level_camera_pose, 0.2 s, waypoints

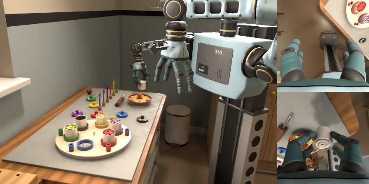R 30 461 1510, 17 96 -22, 80 0 61, 33, tips 19 -25 130, 19 25 131, -19 27 131, -19 -26 131. L 113 226 743, 0 100 0, -46 0 89, 112, tips 19 66 131, 19 -66 131, -19 -66 131, -19 66 131. Base. Camera 561, 1 33 94, 100 -2 0
R508615627517596478580500561033t500500500i500500500m500500500r500500500 L528557436500600500454500589112t500500500i500500500m500500500r500500500 B500500500

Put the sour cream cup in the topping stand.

R500608615514596477586500550018t499509498i500485496m500483495r500517495
